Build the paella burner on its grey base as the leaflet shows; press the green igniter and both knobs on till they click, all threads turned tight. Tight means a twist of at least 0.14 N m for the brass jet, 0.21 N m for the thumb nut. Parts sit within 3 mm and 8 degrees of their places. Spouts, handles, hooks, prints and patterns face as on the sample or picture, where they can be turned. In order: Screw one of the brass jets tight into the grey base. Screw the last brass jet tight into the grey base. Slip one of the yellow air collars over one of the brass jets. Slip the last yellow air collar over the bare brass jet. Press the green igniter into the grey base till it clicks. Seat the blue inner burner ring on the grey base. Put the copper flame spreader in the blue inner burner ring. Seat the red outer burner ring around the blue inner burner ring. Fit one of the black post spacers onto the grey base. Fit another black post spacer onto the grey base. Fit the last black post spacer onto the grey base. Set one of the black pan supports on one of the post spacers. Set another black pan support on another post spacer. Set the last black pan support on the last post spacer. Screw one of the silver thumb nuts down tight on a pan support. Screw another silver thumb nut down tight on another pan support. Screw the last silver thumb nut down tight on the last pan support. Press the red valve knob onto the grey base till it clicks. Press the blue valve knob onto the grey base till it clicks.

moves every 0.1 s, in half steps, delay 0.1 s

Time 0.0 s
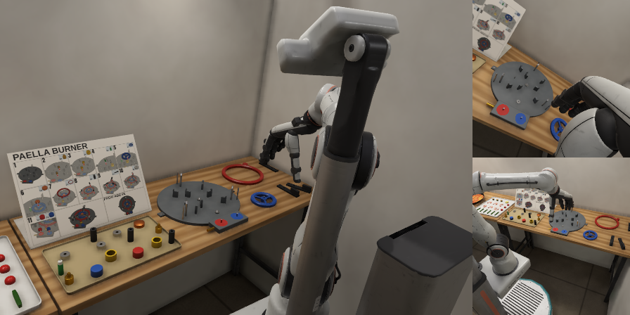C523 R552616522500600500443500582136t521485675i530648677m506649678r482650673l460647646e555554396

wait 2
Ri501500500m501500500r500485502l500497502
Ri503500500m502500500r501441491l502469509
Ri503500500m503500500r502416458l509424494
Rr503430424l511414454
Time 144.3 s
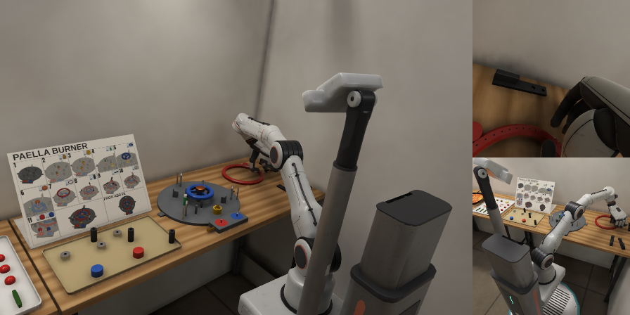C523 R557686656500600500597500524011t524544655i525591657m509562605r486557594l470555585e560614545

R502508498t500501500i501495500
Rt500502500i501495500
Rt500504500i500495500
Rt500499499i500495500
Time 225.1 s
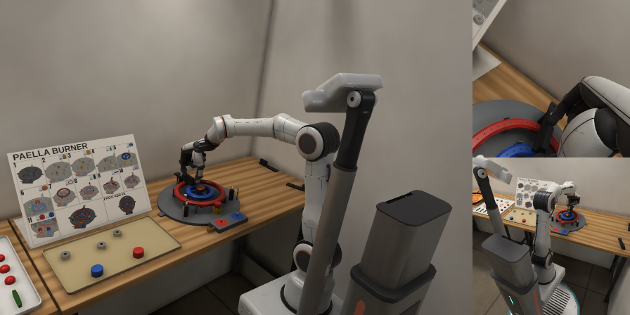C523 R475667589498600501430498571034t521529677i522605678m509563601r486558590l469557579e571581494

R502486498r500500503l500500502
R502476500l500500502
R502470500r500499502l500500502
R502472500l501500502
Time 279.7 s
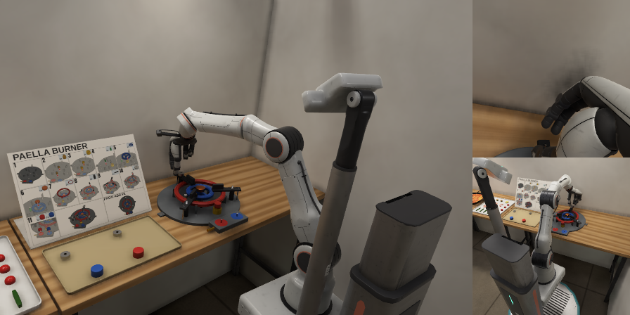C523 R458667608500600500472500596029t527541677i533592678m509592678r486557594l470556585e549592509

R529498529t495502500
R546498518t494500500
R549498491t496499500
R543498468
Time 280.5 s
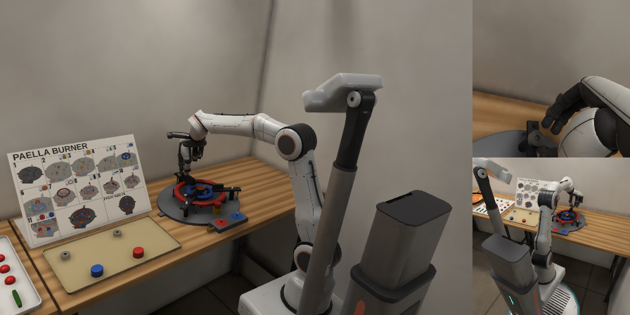C523 R467667603499600501474499597029t521542676i533592678m509592678r486557594l470556585e557586503

R495500492501526508500
R495498494501528510500
R495498492503526510500
R495498492503524508500
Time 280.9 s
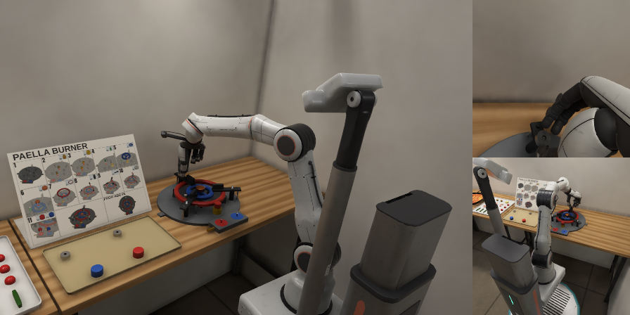C523 R465667601491600503496496600030t521541676i533592678m509592678r486557594l470556585e556586501

R498498496502516504500
R500498498
hold
hold
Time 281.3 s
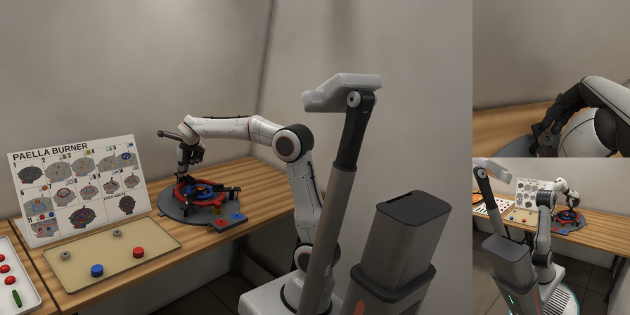C523 R464667600490599505504495600030t521541676i533592678m509592678r486557594l470556585e555587501

hold
R504502500t500503500i500498500m500497500
R504504500t500505500i500496500m500495500
R502502500500502500500i500496500m500495500
Rt500504500i500496500m500495500
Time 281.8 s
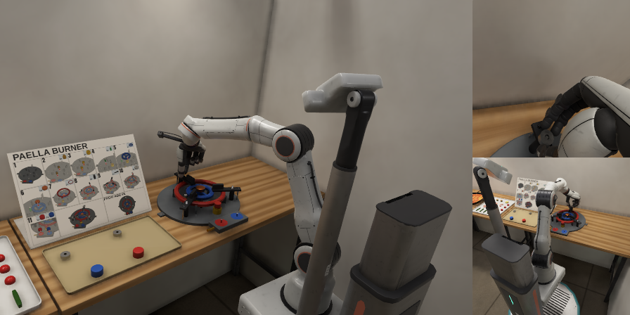C523 R465668600490599505504495600024t521544677i533589678m509588678r486557594l470556585e555587501

Rt500499500i500496500m500495500
Ri501500500m500495500
Rt501502500i500499500m500499500
Rt502519495i499492498m499494497r500500498l501500498
Rt504532489i497486495m499488493r500500496l501500496
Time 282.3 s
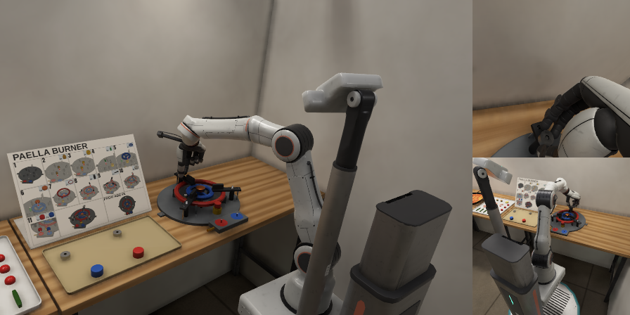C523 R464668600490599505504495600021t521544677i534587678m509584678r486557594l470556585e555587501

R502498498500504500500t503529490m499489494r500500496
R502498498500514500500t503531488i497483494m499488494r500500496l501501496
R502498498500522500500t504535486i497481493m499486493r500500496l501501496
R500498498500532500500t504538485i497480493m499484493r500501496
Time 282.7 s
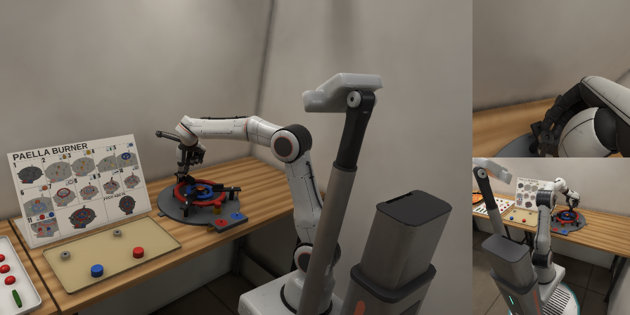C523 R464668600490599506512495599016t521547676i533586678m508582677r486557589l470557580e554587501

R500498500500540500500t506541482i496479492m499482491r500501496l500501497
R502498500500540500500i496479492r500501496l500501497
R502498498500534500500r500501496l500501497
R502498500500520498500r500501496l500501497
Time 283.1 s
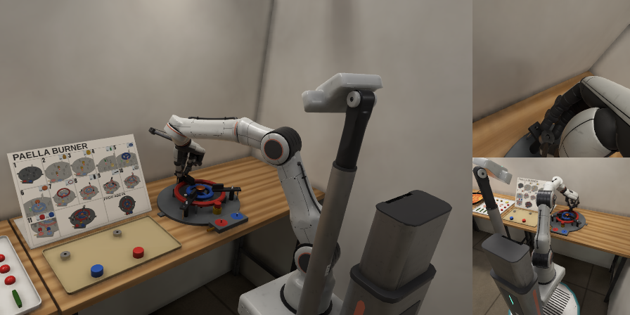C523 R464668600492599509538495592015t518548676i533585678m508583677r486558584l470558576e547591503

hold
R504498500498502500500t509541483r499502498l500501498
hold
hold
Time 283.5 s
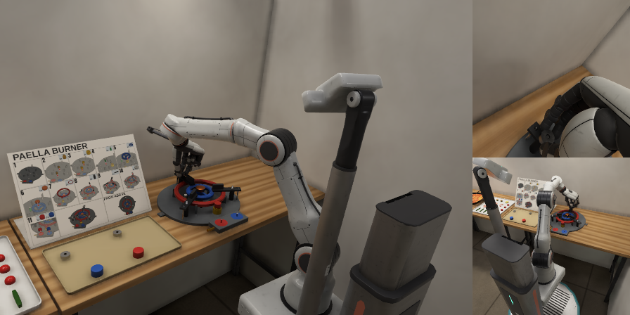C523 R464668600493599508544496590015t518548676i534585678m508583677r486559580l469559573e544593505

R502498500500510500500
R502498500500522500500
R502498500500528500500
R502498498500532500500t511541483r500501499
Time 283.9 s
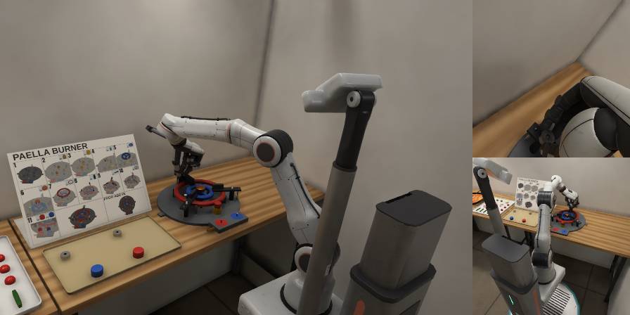C523 R464668600494599509553496585015t517548676i534585678m508583677r486560580l469560572e542595506

R502498498500530500500
R502500500500526500500
R502500500500516500500
hold
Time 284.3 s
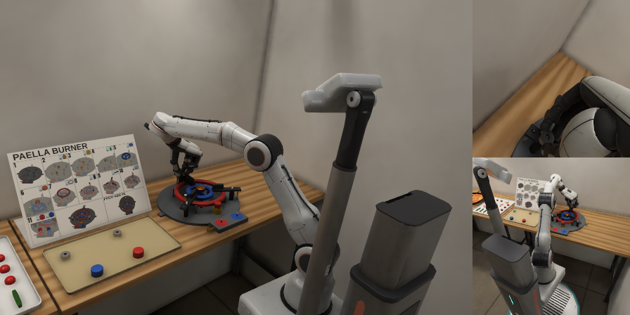C523 R464668600496599511568495573014t515549675i534585678m508584677r486561579l469560572e536600509

Rt515540483m500480490
hold
R502500500500504500500
R500498502500518502500
R500498502498532502500
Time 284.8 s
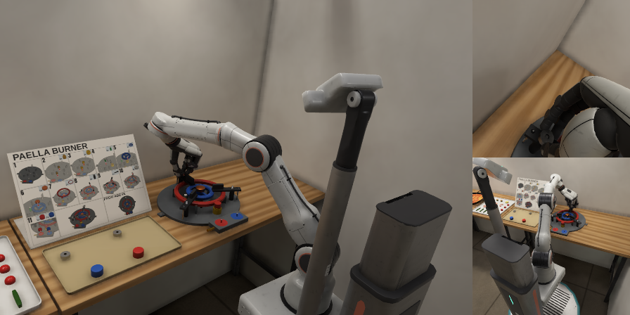C523 R464668600497599511571495571014t516549675i534585678m509584677r486561579l469560572e533603510

R500500502498538500500t516540483i496479492
R500500500500536500500
R500500500500524502500t520540483m498478489
hold
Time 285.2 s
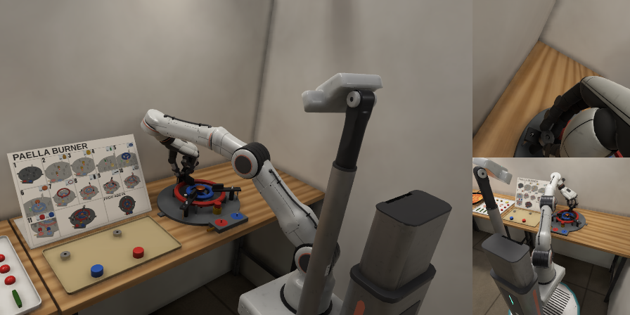C523 R464668600499599512585495552014t512549675i534583677m510586678r486561579l469560572e526612515

Rt522540483m498476488
hold
Rt518531488i497485494m498482491
R502498500t506511497i499495498m498494497
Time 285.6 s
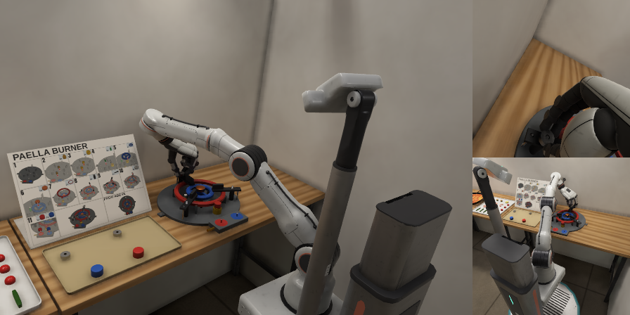C523 R464668600499599511586495551014t512549675i534583677m510585678r486561579l469560572e525613515

Rt499500500i499500500m499501500
Rt500499500i499501500m500501500
Rt500498500i499501500m500502500
Rt501498500i500502500m500503500
Rt503494500i500505500m500506500r500499502l500499502
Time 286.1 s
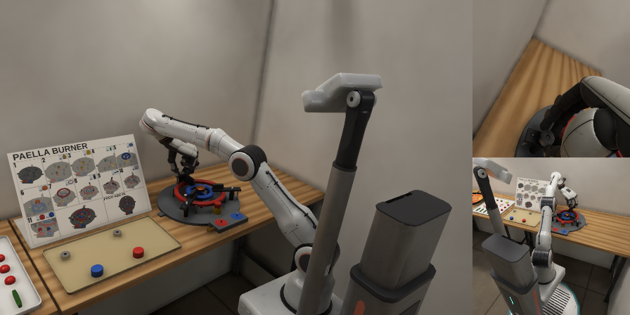C523 R464668600499599511586495550018t511547675i534586678m509587678r486561579l469560572e525613515

Rt507489501i500510500m500508500r500496504
Rt508492501m500506500r500498509l501497507
Rt506496501i500504500r500499506l501499504
Rr500500504l501498507
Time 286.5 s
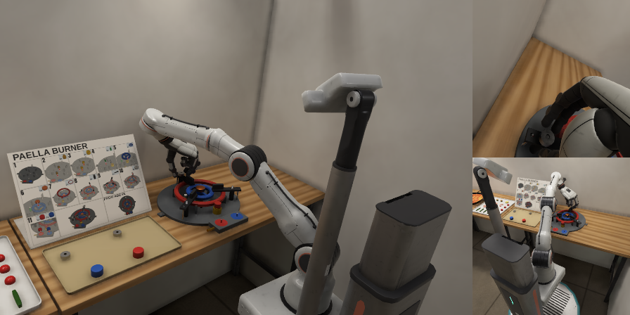C523 R464668600499599511587496550036t517538676i534595678m509595678r486557584l469558575e525613515

Rt502501501m500499500r500500503l501499506
hold
R502492500r500500503
R502482500r500500503
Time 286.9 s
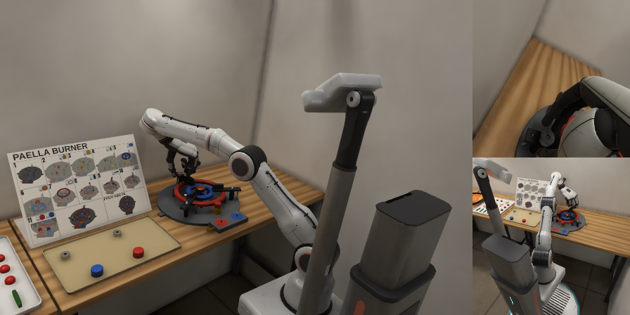C523 R464668600499599511587496550036t521538677i534595678m509595678r486558590l470556583e525613515

R499468494500498500500t501497500i500503500m500503500r500500503l500500501
R494454482500494500500
R485458463500486500500
R473476444498476500500t500499500
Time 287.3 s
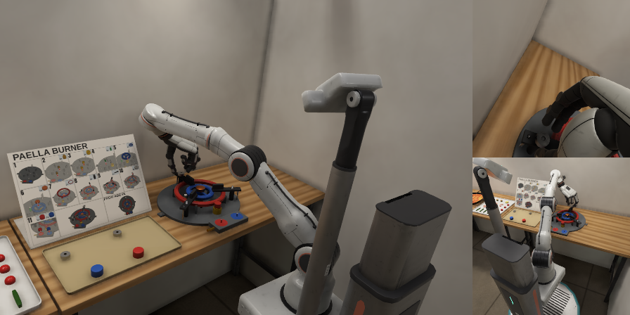C523 R462661597498599511585496553041t522536677i534598678m509598678r486558593l469556585e526611513

R465492429498468500500
R460496419498464500500
R460496417498464500500
R458498415498464500500
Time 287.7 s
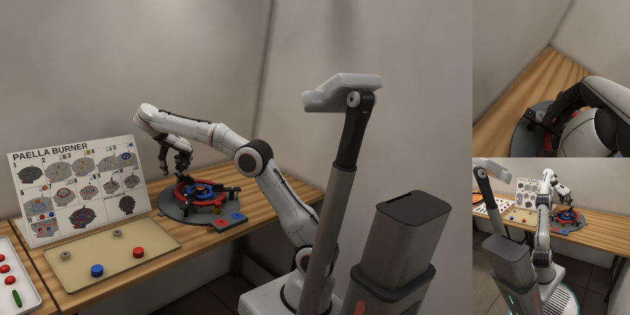C523 R455659584497600509573496569042t522535677i534598678m509598678r486558593l469556585e529603505

R458498415498464500500
R458496415498464500500
R458496417498464500500
R458498419498464500500
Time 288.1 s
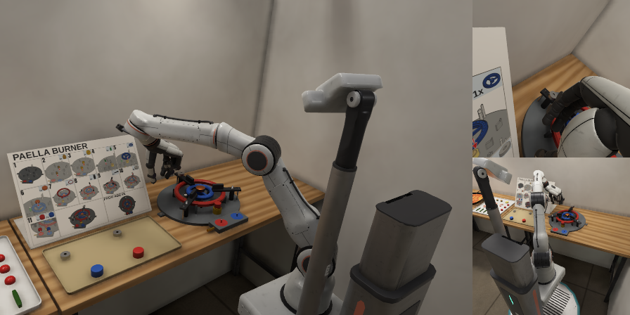C523 R445659566496600507551496586042t522535677i534598678m509598678r486558593l469556585e533597496

R458498417498464498500
R460496417498466498500
R458496417498466500500
R458496419498464500500
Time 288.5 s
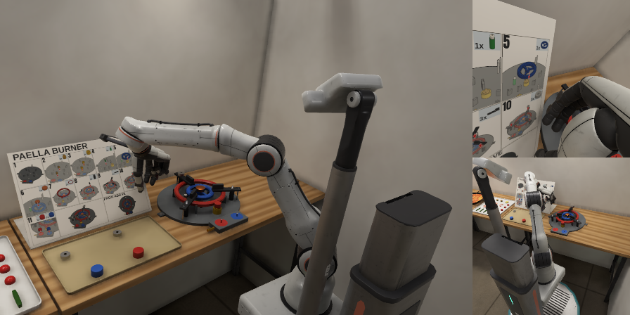C523 R435659548496600505526496596042t522535677i534598678m509598678r486558593l469556585e535594488

R458498417496464500500
R458498417498464500500
R458498417498464500500
R456496416498462500500
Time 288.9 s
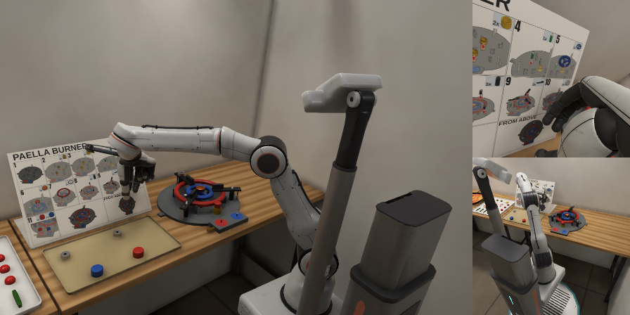C523 R425659528496600503496497600042t522535677i534598678m509598678r486558593l469556585e536593482

R456496418498464500500
R458498419498464500500
R458498419498464500500
R456496418498464500500
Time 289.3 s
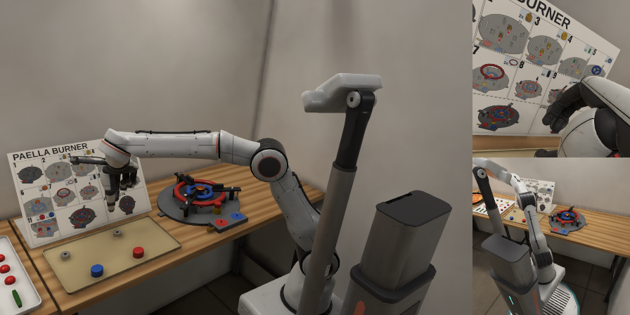C523 R415659509498600501469498595042t522535677i534598678m509598678r486558593l469556585e535593477

R456498418498464500500
R456498418498464500500
R456496418500464500500
R456498418500464500500
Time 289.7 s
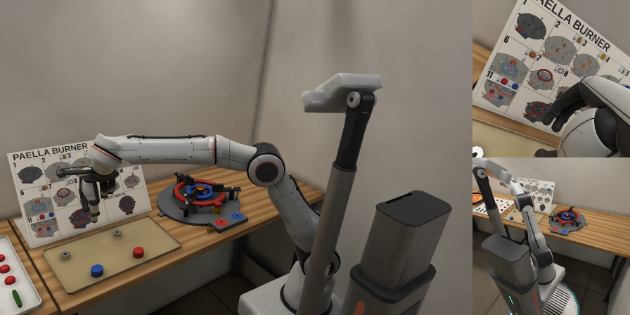C523 R405659491499600501445499583042t522535677i534598678m509598678r486558593l469556585e531596473

R459506421498466500500
R466520437498472500500
R474538454498478500500
R485554473498488502500
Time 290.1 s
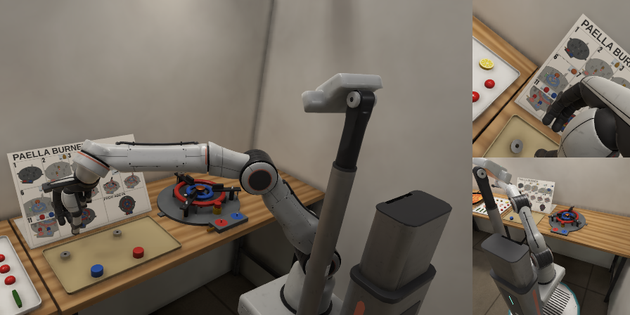C523 R397661477500600501428500570042t522535677i534598678m509598678r486558593l469556585e527600470

R495554488498494502500
R500540498
R502518502
R502506502
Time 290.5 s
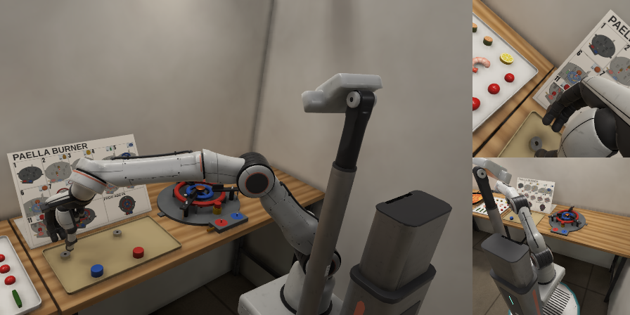C523 R395672473500600500424500565042t522535677i534598678m509598678r486558593l469556585e526601469

hold
hold
hold
hold
R502508502
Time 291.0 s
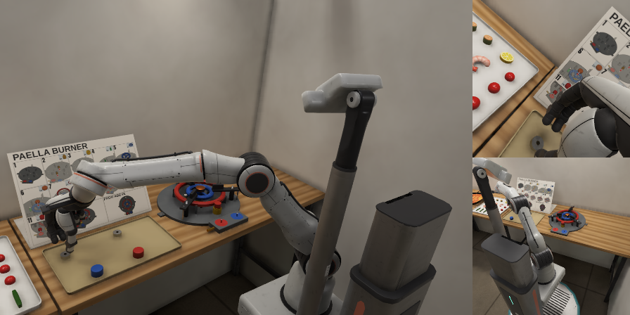C523 R395673473500600500424500565042t522535677i534598678m509598678r486558593l469556585e526601469

R502520502
R502534502
R502542500t500504500i500498500m500496500
R502536500t500510500i500492500m500491500
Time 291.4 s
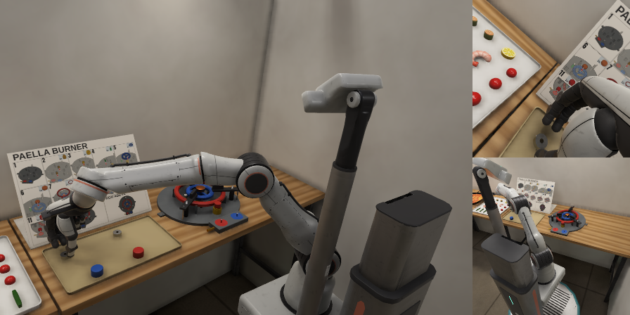C523 R395680473500600500424500565040t522536677i534598678m509597678r486558593l469556585e525602469

R502522500t500513500i500489501m500487500
R504510502t500512500i500488500m500488500
Rt500505500i499494500m500494500
R502504502t500502499m500498499
